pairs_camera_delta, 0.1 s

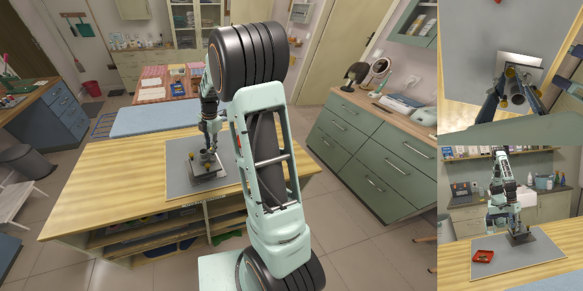R -38 9 747, 0 72 69, 71 49 -50, 29. Base. Camera 649, 0 -72 -69

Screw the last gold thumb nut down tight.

position x=-1 y=+6 z=-6 rotation rx=+0.0 ry=-2.4 rz=-1.7 | base forward=+0 left=+0 turn_left=+0.0
